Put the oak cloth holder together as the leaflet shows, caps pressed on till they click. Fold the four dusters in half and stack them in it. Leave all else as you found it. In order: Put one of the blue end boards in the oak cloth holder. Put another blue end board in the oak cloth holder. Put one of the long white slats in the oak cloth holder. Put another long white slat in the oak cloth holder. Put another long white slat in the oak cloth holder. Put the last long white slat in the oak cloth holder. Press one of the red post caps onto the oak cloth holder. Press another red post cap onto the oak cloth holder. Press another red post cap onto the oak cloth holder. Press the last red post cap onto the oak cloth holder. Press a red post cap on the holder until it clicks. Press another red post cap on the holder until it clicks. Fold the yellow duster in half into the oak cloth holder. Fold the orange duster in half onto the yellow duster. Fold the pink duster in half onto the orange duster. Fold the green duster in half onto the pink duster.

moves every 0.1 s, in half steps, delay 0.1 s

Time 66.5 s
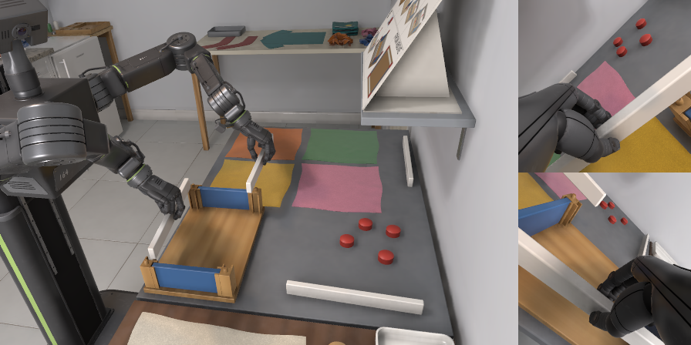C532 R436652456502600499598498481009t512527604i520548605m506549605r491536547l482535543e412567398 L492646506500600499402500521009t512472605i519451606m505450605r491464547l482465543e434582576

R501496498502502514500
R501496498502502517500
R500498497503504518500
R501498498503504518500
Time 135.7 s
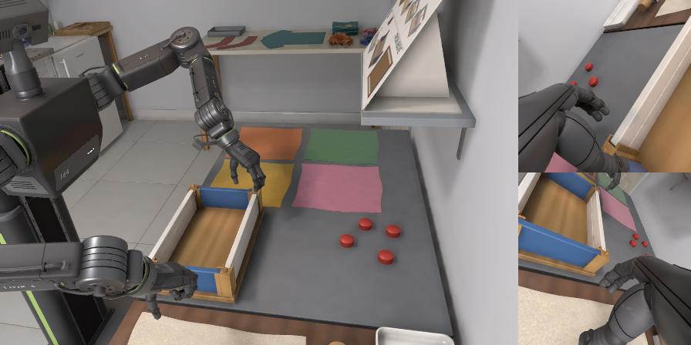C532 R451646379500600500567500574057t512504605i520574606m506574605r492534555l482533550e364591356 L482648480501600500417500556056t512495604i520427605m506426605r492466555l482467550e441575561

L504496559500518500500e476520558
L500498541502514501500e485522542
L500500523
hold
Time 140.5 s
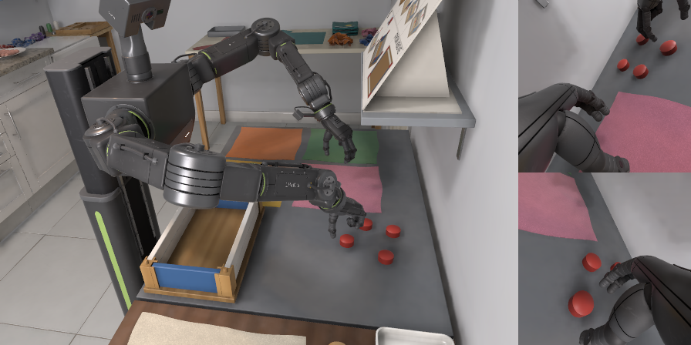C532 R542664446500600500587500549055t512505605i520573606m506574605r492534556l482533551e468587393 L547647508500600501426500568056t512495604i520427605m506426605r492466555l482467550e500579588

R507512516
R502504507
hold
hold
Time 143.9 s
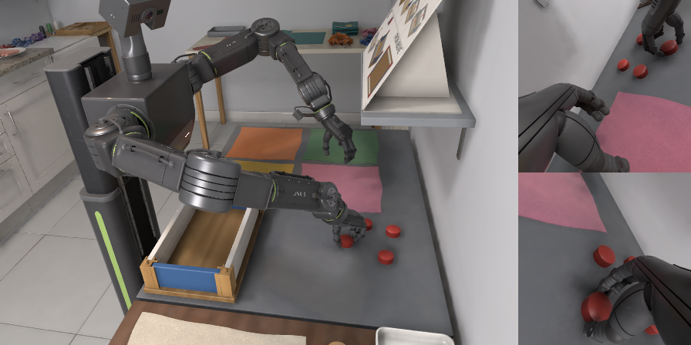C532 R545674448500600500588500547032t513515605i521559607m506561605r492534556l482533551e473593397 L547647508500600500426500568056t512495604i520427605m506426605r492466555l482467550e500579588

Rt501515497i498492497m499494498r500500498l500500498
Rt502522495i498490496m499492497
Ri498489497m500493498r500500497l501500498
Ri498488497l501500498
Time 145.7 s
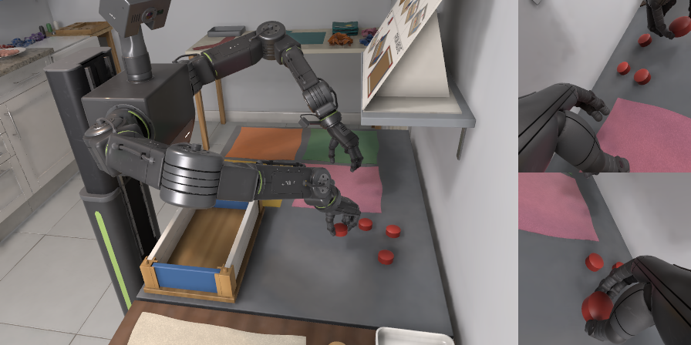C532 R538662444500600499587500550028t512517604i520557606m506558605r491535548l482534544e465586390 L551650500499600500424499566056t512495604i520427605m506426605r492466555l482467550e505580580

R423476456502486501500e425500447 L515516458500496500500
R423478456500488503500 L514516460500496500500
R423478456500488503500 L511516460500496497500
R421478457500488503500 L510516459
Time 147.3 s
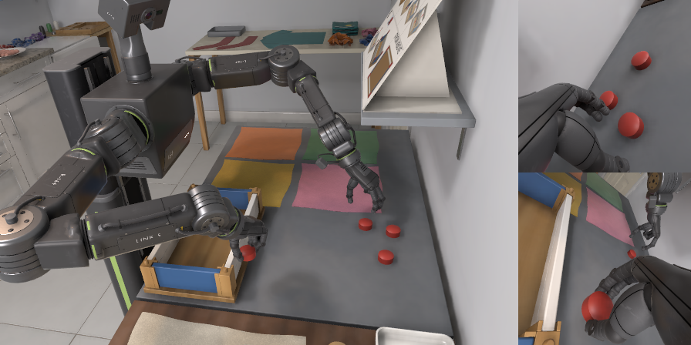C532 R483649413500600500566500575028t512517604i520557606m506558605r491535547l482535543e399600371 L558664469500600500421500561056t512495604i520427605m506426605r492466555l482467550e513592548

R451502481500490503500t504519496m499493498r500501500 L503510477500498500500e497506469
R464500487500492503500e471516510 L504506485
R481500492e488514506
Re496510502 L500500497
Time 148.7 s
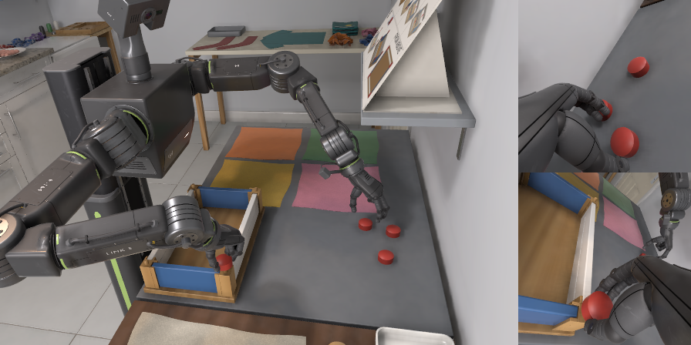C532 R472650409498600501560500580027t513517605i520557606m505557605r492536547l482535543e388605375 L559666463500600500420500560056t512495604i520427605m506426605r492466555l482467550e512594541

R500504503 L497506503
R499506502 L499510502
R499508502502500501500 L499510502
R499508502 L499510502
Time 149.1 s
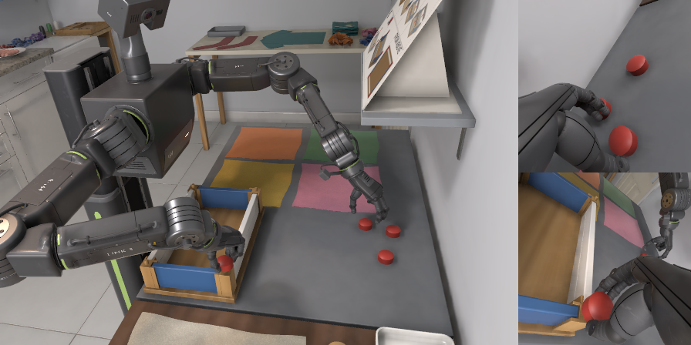C532 R472651409498600501560500580027t511517604i520557606m505557605r492536547l482535543e389605374 L559668463500600500420500560056t512495604i520427605m506426605r492466555l482467550e512594541

R500508503 L497510503
R500506503501500498500 L497512503
R499506502 L497512503
L497510503
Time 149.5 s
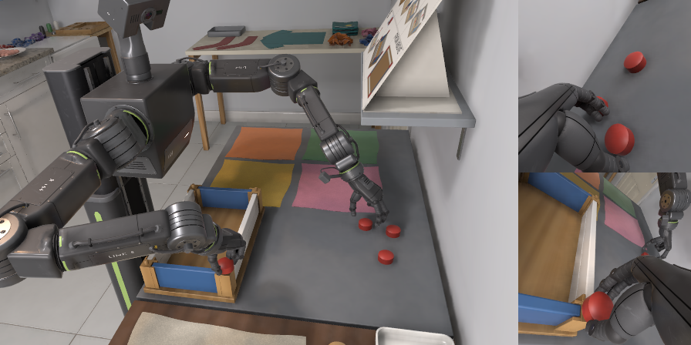C532 R473652409498600502560500580027t511517604i520557606m505557605r492536547l482535543e389604374 L559670463500600500420500560056t512495604i520427605m506426605r492466555l482467550e512596541

R497504503500500500500 L497510503
L500510503e499516502
R500504503 L500512503e499524504
R499504502 L500512503e499526504
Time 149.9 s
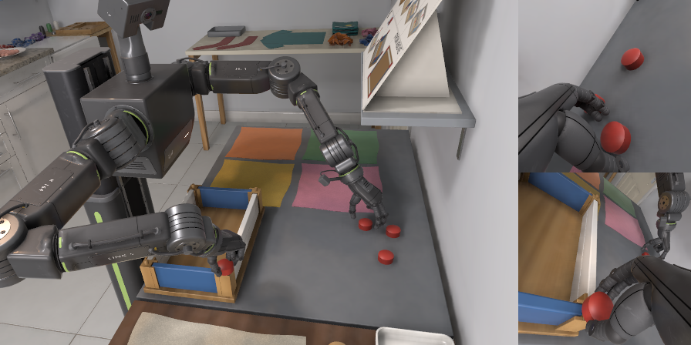C532 R472653409498600502560499580027t511517604i520557606m505557605r492536547l482535543e389605374 L559672463500600500420500560056t512495604i520427605m506426605r492466555l482467550e512598541

Rt503519495i499489496m500494497 L497510503e500520500
R499502502 L497508503e500510497
L497506503
R499502502
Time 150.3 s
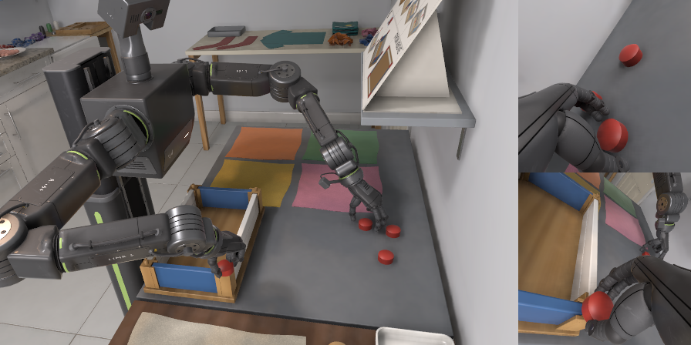C532 R473654409498600502560499580027t512517604i521557605m505557604r492536547l482535543e389604374 L559674464500600500420500560056t512495604i520427605m506426605r492466555l482467550e512601542

hold
hold
hold
Lt500494500i500505500m500505500
hold
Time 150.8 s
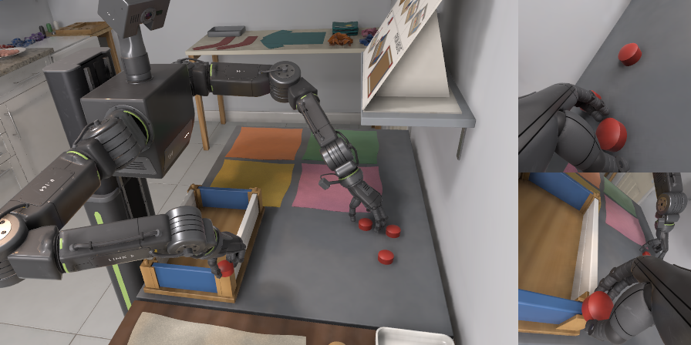C532 R473654409498600502560499580027t512517604i521557605m505557604r492536547l482535543e389605374 L559675464500600500420500560056t512495604i520427605m506426605r492466555l482467550e512601541

Li500505500m500505500
Lt500495500i500505500m500505500
Li500505500m500505500
Lt500496500i500505500m500505500
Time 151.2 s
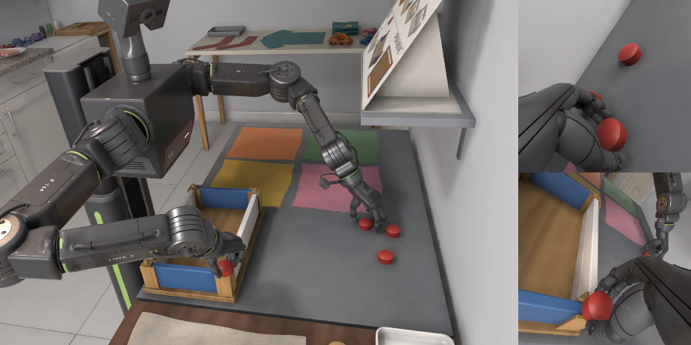C532 R473654409498600502560500580027t512517604i521557605m505557604r492536547l482535543e389605374 L559675464500600500420500560043t512488604i520433605m506433605r492466555l482467550e512601541

Lt500496500i500505500m500505500
Lt500496500i500505500m500505500
Lt500496500i500505500m500505500
Lt500496500i500505500m500505500
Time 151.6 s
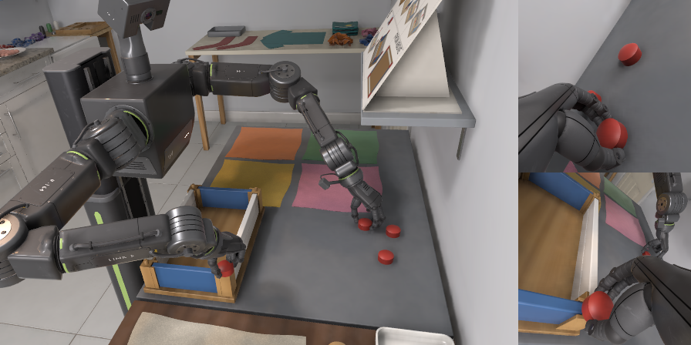C532 R473654409498600502560500580027t512517604i521557605m505557604r492536547l482535543e389605374 L559675464500600500420500560034t512484605i520439605m506438605r492466555l482467550e512601541

Lt500499500i500501500m500501500
Lt501492499i500503500m499503499
Lt501485497i499505499m499506498r500500497l500500498
Lt502481495i499508498m499508497
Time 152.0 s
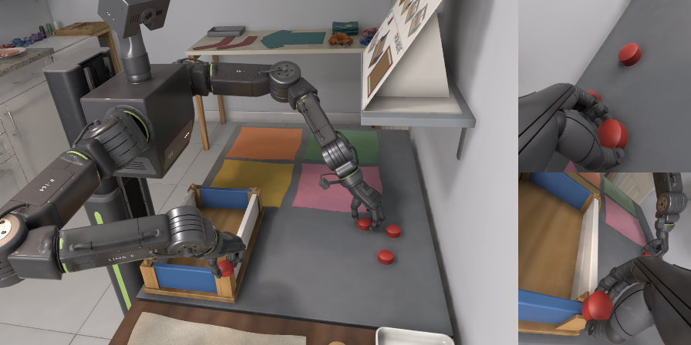C532 R473654409498600502560500580027t512517604i521557605m505557604r492536547l482535543e389605374 L559674464500600500420500560032t512484605i520440606m506440606r492466555l482467550e512601541

Lm500508497
Lt502482495i499511497m500511496r500500498l500500498
Lt501483496r500500498
Lm500510497r500500498l501500498
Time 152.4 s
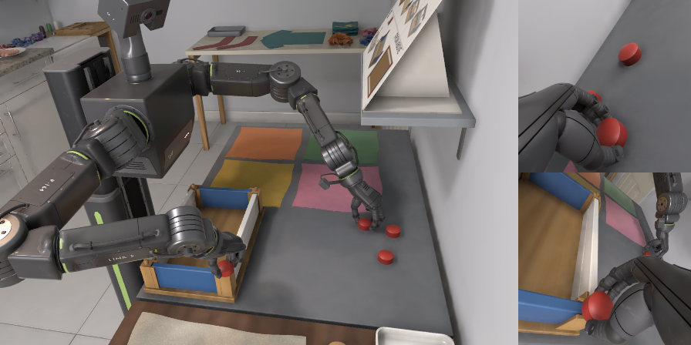C532 R473654409498600502560500580027t512517604i521557605m505557604r492536547l482535543e389605374 L559675464500600500420500560028t513481604i520441605m505441605r492466552l482467547e512601541

Lr500500498l501499498
hold
L499490502r499500498l500500498
L499476502
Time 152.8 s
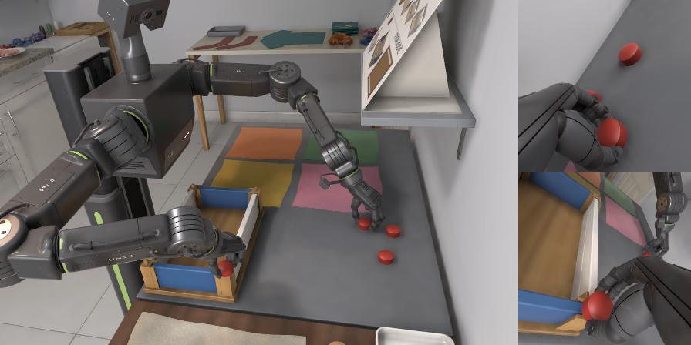C532 R473654409498600502560500580027t512517604i521557605m505557604r492536547l482535543e389605374 L559675464500600500420500560028t512482604i520441605m505441605r492466550l483466545e512601541

L495454503
L484436507498504499500r500499499l500499499
L466434514497512500500
L444444522499520502500e500456551
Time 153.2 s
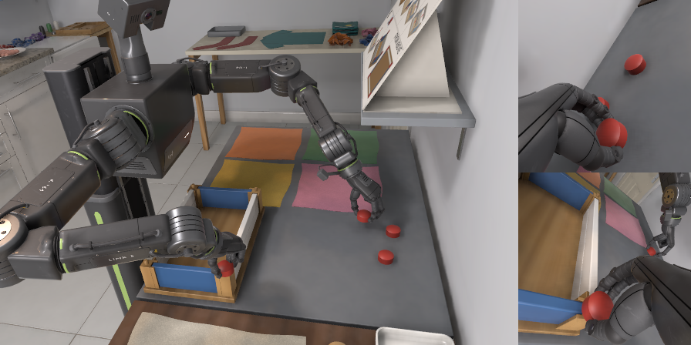C532 R473654409498600502560499580027t512517604i521557605m505557604r492536547l482535543e389605374 L558668464500600500420500561028t512482604i520441605m505441605r491466548l482466544e513597544

L429458528500526500500e498462557
L419468530502530501500r500499499l500499499e495466557
L415472532502532501500e493472556
L415474532500532503500e491472557
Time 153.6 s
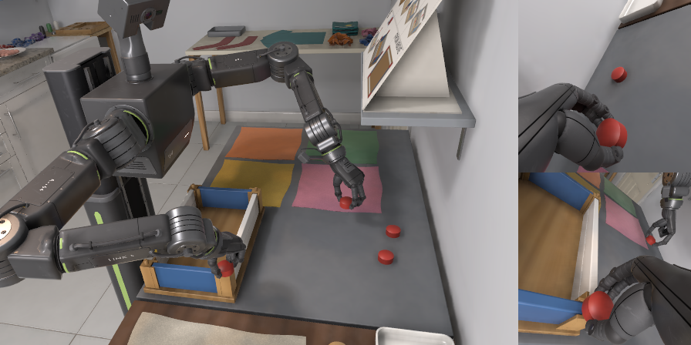C532 R473654409498600502560499580027t512517604i521557605m505557604r492536547l482535543e389605374 L546659468501600500432501573028t512482604i520441605m505441605r492465547l482465543e512590554

L415474532500532503500e490476551
Rt503519495i497488497 L415474532500530503500e488478550
L415474532499530502500e486476546
L414474531499532502500e486478540
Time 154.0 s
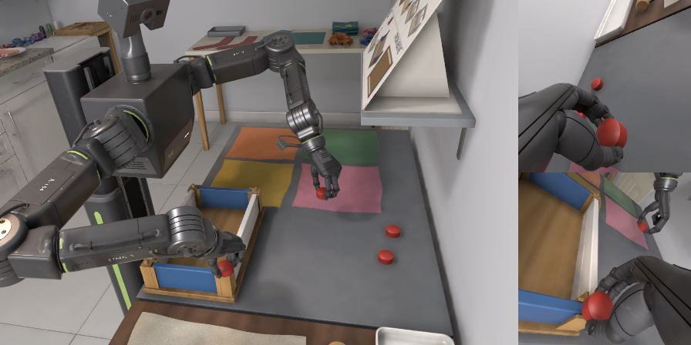C532 R473654409498600502560499580027t512517604i521557605m505557604r492536547l482535543e389605374 L533655473501600500445501583028t512482604i520441605m505441605r492464547l482465543e511585564

L415476529500532503500
L413480528502534501500
L412484527502534501500
L409490524499532502500
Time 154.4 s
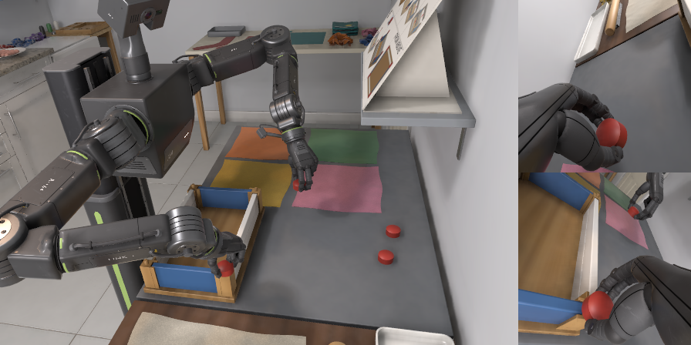C532 R473654409498600502560499580027t513517604i520557606m505557604r492536547l482535543e389604374 L516650479501600499465501594028t512482604i520441605m505441605r492464547l482465543e508582572

L408494521499532502500e491496521
L408500519497530500500t503482495e493496515
Rt501519496m501494498 L413504515497530500500
L422506514497526500500
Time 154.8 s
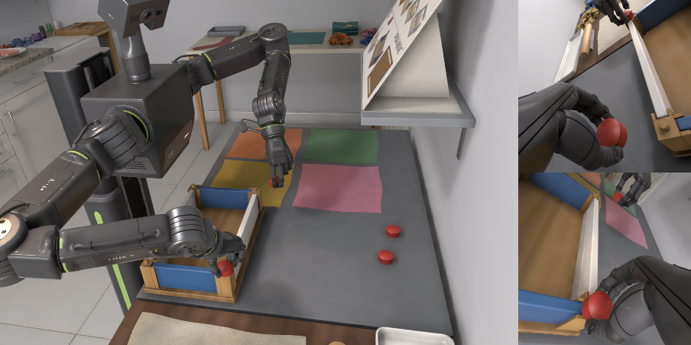C532 R473654409498600502560499580027t513517604i520557606m505557604r492536547l482535543e389605374 L500649482501600498483502599028t512482604i520441605m505441605r492464547l482465543e506581576

L437504511499522502500
L453504508499516502500
L469502506499510502500
hold
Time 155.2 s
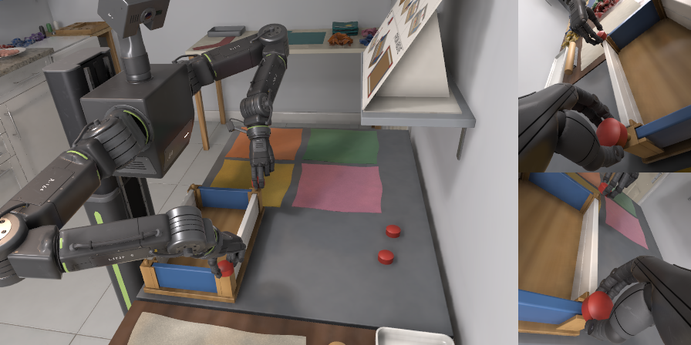C532 R473654409498600502560500580028t513517605i520557606m506557604r492536547l482535543e389605374 L489650484501600497496503600028t513482604i520441605m505441605r492464547l482465543e506581577

L493500502
hold
L499500502500502500500
L499498502
hold
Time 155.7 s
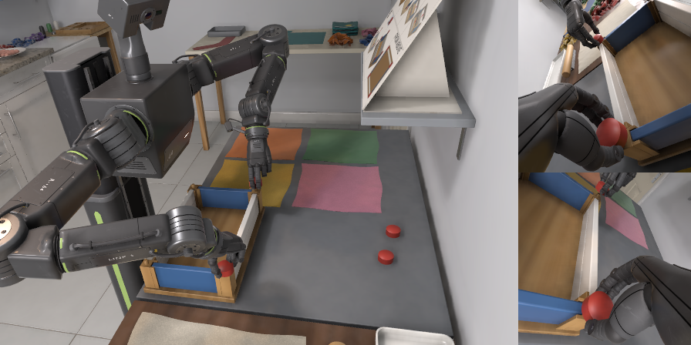C532 R473654409498600502560500580028t513517605i520557606m506557604r492536547l482535543e389605374 L488650484500600497497503600028t513482604i520441605m505441605r492464547l482465543e506582577

hold
L499502502
L499504502t501482495i498511497
L499508502
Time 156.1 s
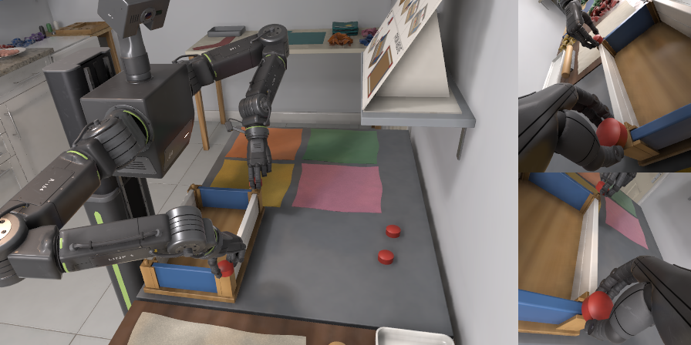C532 R473654409498600502560500580028t513517605i520557606m506557604r492536547l482535543e389605374 L488650484500600497498503600028t513482604i520441605m505441605r492464547l482465543e506582577

L499510502
L497510500
L497508500
L499508502
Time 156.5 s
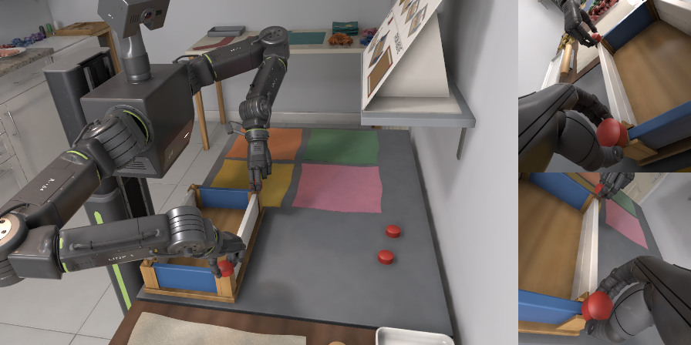C532 R473654409498600502560500580028t513517605i520557606m506557604r492536547l482535543e389605374 L488652484500600497498503600028t512482604i520441605m505441605r492464547l482465543e507583577

L499506502
Rt500519495i499489497 L499506502
L499506502
hold
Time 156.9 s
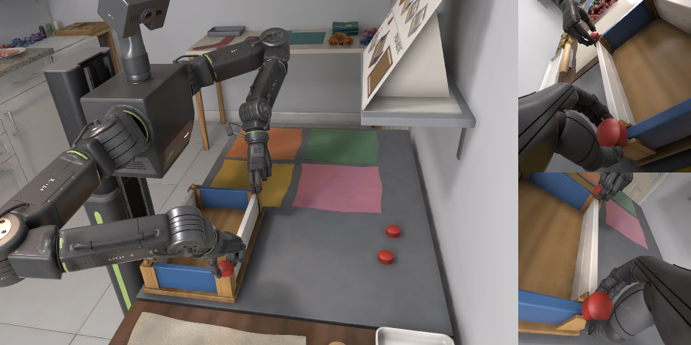C532 R473654409498600502560500580027t512517604i520557606m506557604r492536547l482535543e389605374 L488653484500600497498503600028t512482604i520442605m505442605r492464547l482465543e507585576

L500504503
R500498503t502516496i498490497m499495498
Rt502513497i499491498m500496499 L499502502
hold
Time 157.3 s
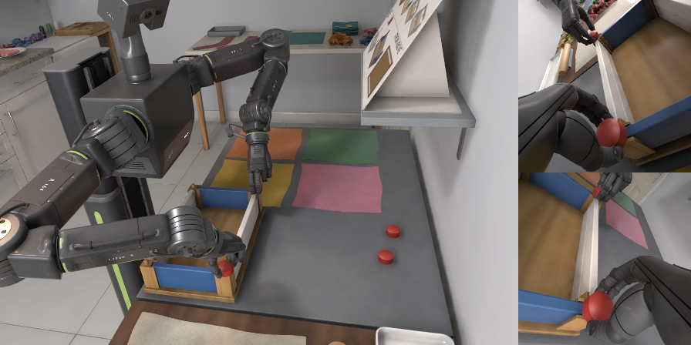C532 R472654409498600502560500580028t511517604i520557606m505558604r492536547l482535543e389605374 L488654484500600497498503600028t512482604i520442605m505442605r492464547l482465543e507585576

Rt502514497i499492498m500496499
hold
hold
hold
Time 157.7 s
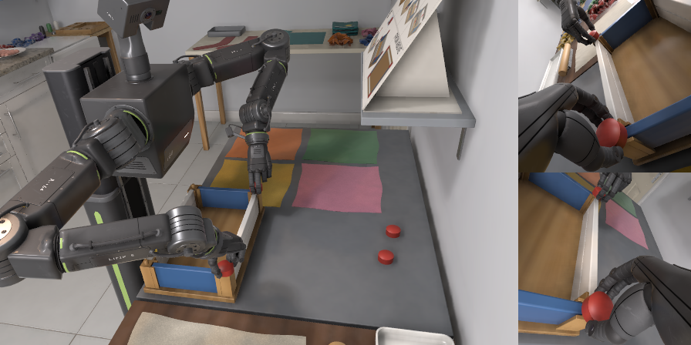C532 R473654409498600502560500580028t512516604i521557606m505558604r492536547l482535543e389604374 L488654484500600497498503600028t512482604i520442605m505442605r492464547l482465543e507585576

hold
L499502502
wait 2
R499500502t503518496i498490498m500494498 Lt502477494i498512497m500510497
Rt504527492i498486496m499490496 L500502503t504465486i498519494m500517493r500500501l500501501
R499502502t505532489i497483495m499488495 L500504503t505459481i497522492m499520491
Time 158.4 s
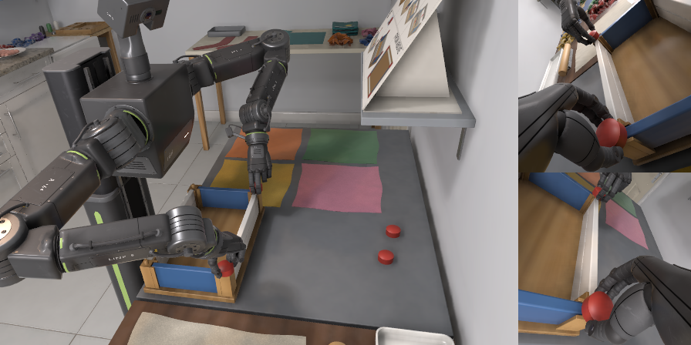C532 R473654409498600502560499580028t512517604i520557606m505557604r492536547l482535543e389604374 L488654484500600497498503600027t512482604i519442605m505442605r492464547l482465543e507586576

R499504502t504533488i497481494m499487495 L500506503t505458480i498523491r500499500
Rt505534487i497480493m500486494 L499506502m499520491
R500506503t505537484i497478492m500484493 L502508501i498523491l500499499
R500508503t506541481i497476491m500482492 L500510500
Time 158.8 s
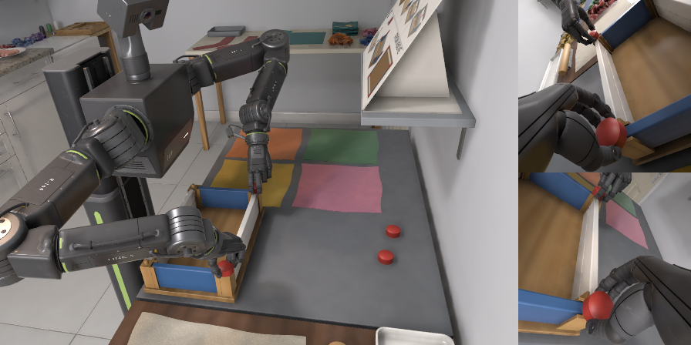C532 R473655409498600502560499580026t512518604i520557606m505557604r492536547l482535543e389604374 L488655484500600496498504600025t510480604i523443605m505443605r492464547l481465543e507586576

Rt506542479i496475490 L499510502
R497510503 L500510503
R497512503t508542479 L502512501t510459479
L502514501
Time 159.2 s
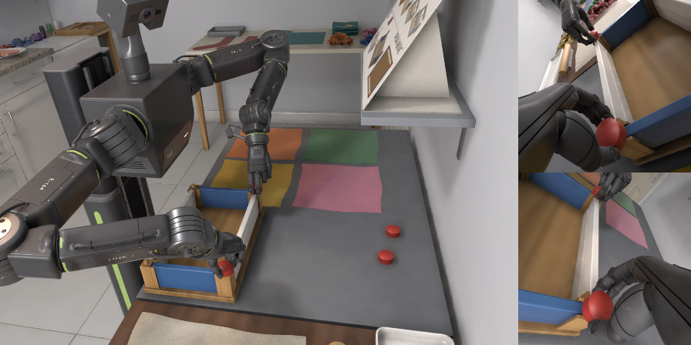C532 R472655409498600502560499580025t510518604i523555606m506556604r492536547l482535543e390604374 L488655484501600496498504600025t509481604i521443605m505443605r492463547l481465543e507586576

R499514502
R500516503 L502516501t509459480i496520493
Rt508542480
L502518501
R499516502
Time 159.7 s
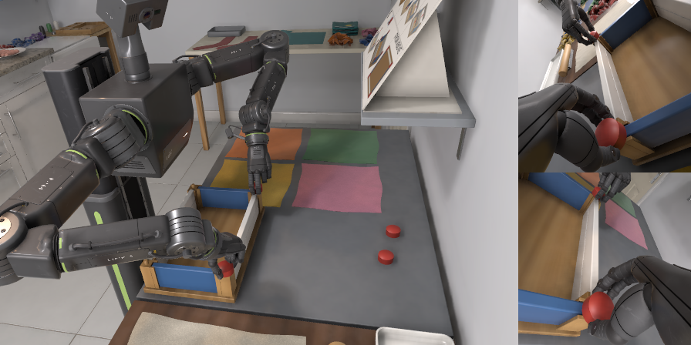C532 R472655409499600502560499580025t509517604i523554605m506556604r492536547l482535543e389604374 L488655484501600496498504600025t509481604i521443605m505443604r492463547l481465543e507587576

hold
hold
hold
Rt508536485i494481492m499486494r500500499 L502516501t508465486i497517495m499516494
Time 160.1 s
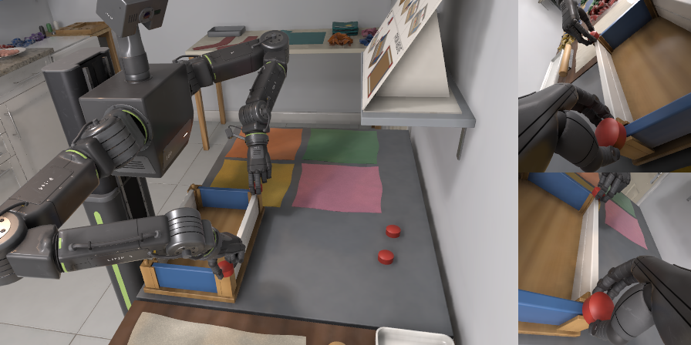C532 R472655409499600503560498580025t508517604i523554605m506556604r492536547l482535543e389604374 L488655484501600496498504600025t509481604i520443605m505443604r492463547l481465543e507587577

R500514500t507529491i495485495m499490496 L502514501t506473491i498513496m500513496r499500499
R500510500t506520495i496489497m500494498 L502512501t506481496i498509498m500508498
R503508500t506516497i498491498m500496499 L503510500t505486497i499507498m501507498
R502506501t506513498i499493498m500497499 L502506501t505489498i498505499m500505499
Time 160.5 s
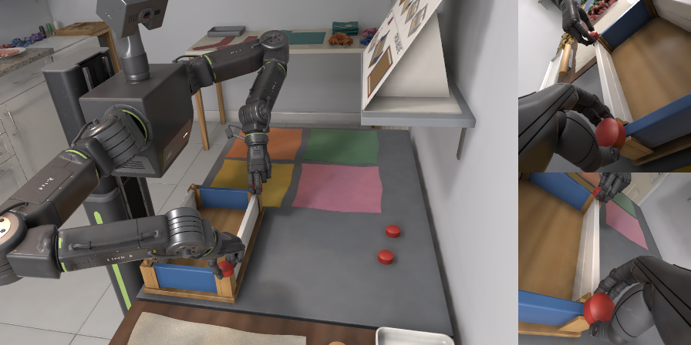C532 R472655409499600502560499580026t507517604i521554605m505556604r492536547l482535543e389604374 L488655484501600496498504600026t508481604i521443605m505443604r491464547l481464542e507587577

R500502500t505511499i499494499m500498500 L502504501t504490499i499504500m500504500
R500500500t505510499i499495499m500499500 L502502501t504492499i499503500m500503500r500500501
R500498500t504508499r500500501l500500501 L502500501t503493500m500502500l501501501
Rm500499500r500499502 Lt503494499i499503499r500501502l501501502
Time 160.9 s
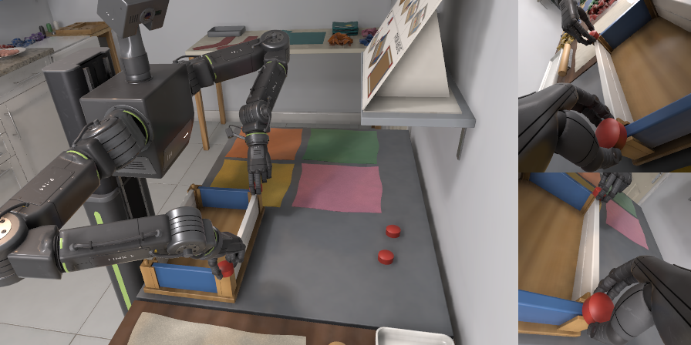C532 R472655409498600502560499580028t509516604i521555606m505557605r492536547l482535543e389604374 L488655484500600496498504600028t510482604i521442606m505443605r491464546l481464542e507586576

R499496502t502507500i498495499m500499500r500499503l501499502 L499498502t502494499r500501502
Rt502506500l501499502 Li499502499r500501502l501501502
R499494502m500499500r500499502l501499502 L499496502t501495500m500502500r500501502
Lr500501502l500501502
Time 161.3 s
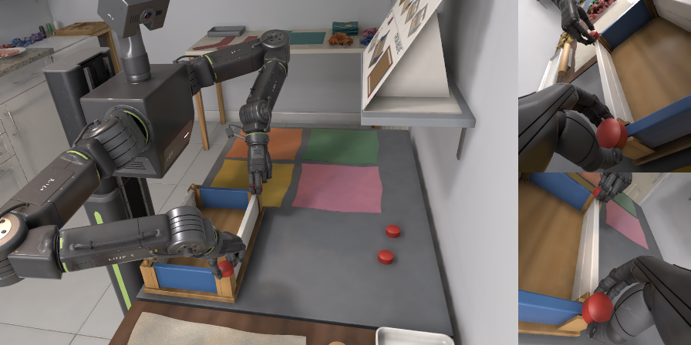C532 R472654409498600502560500580029t509515605i521556606m505558605r492535549l482534544e389604374 L488655484500600497498503600029t510483604i521442605m505442605r491465549l482466544e507586576

R499494502r500500501l500500501 L499496502
Rt501506499r500500501l500500501 L499496502m500502499r500500501
Rm500499499r500500501 Lt501495499i500502500r500500501
R500494503t501505499l500500501 Ll501500501
Rr500500501
Ri499495499
hold
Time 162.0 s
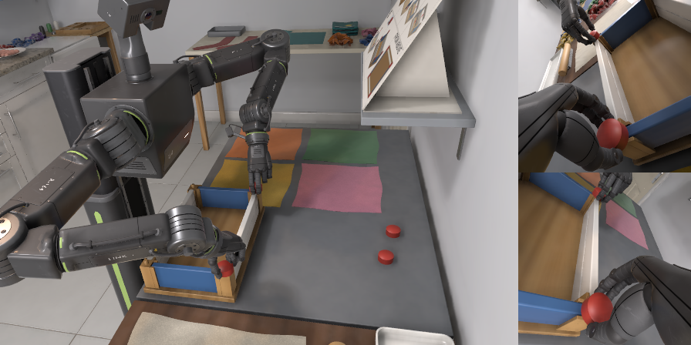C532 R472654409498600502560500580029t510515605i520556606m505558605r492535551l482534546e389604374 L488654484500600497498503600029t510483605i521441606m505442605r491465551l482467547e507586576

hold
Rt501503500i500498499 Lt500497500i500501500m500501500
Rt499500500i500500499m500499500 Lt500499500i500499500m500500501
Rt500499500i500501500m500501500 Lt500501500m500499500
R499496502t500498500i499502500m500502500 Lt500502500i500498500m500498500
Rt500498500i499502500m500503500 Lt500502500i500498500m500497499
Rt500497500i500502500m500503500 Lt500503500i500497500m500497500
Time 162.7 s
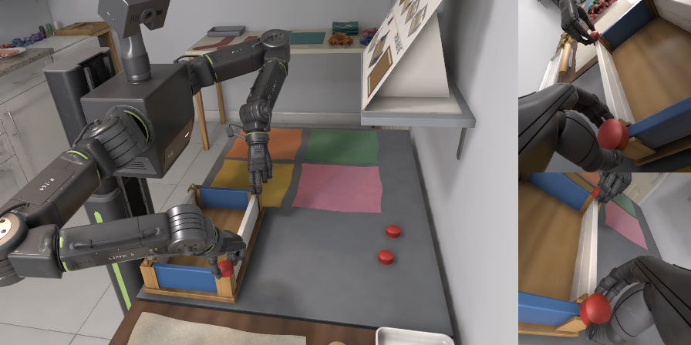C532 R473654409498600502560499580034t510513605i520559606m505559605r492535552l482534547e389604374 L488654484500600497498503600033t510486605i521440606m505441606r491465552l482467547e507586576

Rt501493500i500511499m500508500r500500501l500500501 Lt501507500i500491500m500491500r500500501l500500501
Rt502491500i500514499m500512500r500500502 Lt502509500i499488500m500488500r500500502
Rt502494500m500510500r500499502l500500501 Lt502506500r500501503l500500501
Rt502499500r500499502l500500501 Li499495500l500500501
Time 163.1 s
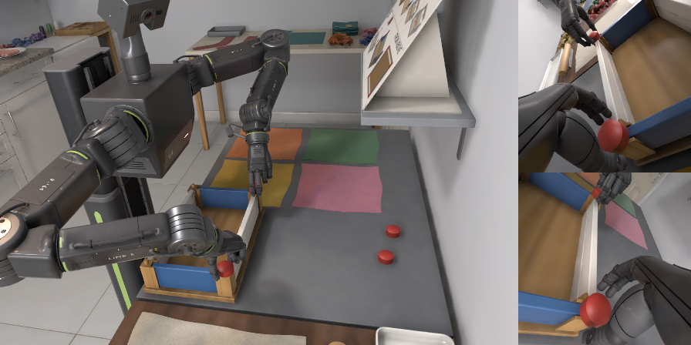C532 R473654409498600502560499580051t511506605i520570606m505569605r492535553l482534548e389604374 L488654484500600497498503600050t511493605i520430606m505431606r491466553l482467548e507585576

Ri500501500l500500501 Ll500500501
Rr500500501 Lr500500501l500500501
Rl501499502
Ll501500501
Rl500500501
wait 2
R499482502 L499484502e497480497
R503464503l501499500 L500468503500498500500
